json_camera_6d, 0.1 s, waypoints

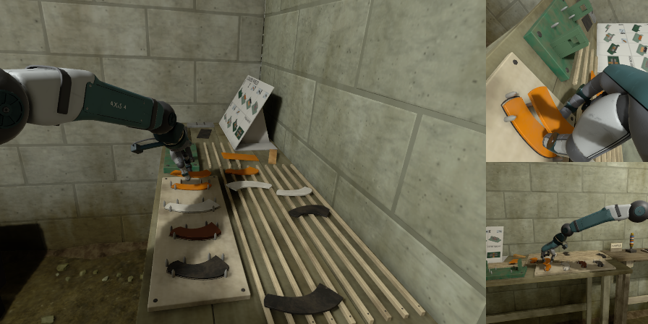R -157 31 860, 25 87 43, -1 -44 90, 13, tips 19 28 124, 18 66 125, 6 45 63. Base. Camera 425, 5 -92 -38
{"arm": {"position": [-0.157, 0.031, 0.860], "rotation": [-0.970, 0.222, 0.104, -0.006, -0.443, 0.896], "gripper": 0.013, "thumb": [0.019, 0.028, 0.124], "index": [0.018, 0.066, 0.125], "middle": [0.006, 0.045, 0.063]}, "base": [0.000, 0.000, 0.000]}

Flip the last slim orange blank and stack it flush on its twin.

{"arm": {"position": [-0.157, 0.042, 0.865], "rotation": [-0.969, 0.225, 0.106, -0.004, -0.442, 0.897], "gripper": 0.000, "thumb": [0.021, 0.055, 0.114], "index": [0.020, 0.039, 0.115], "middle": [0.006, 0.043, 0.064]}, "base": [0.001, 0.000, 0.000]}
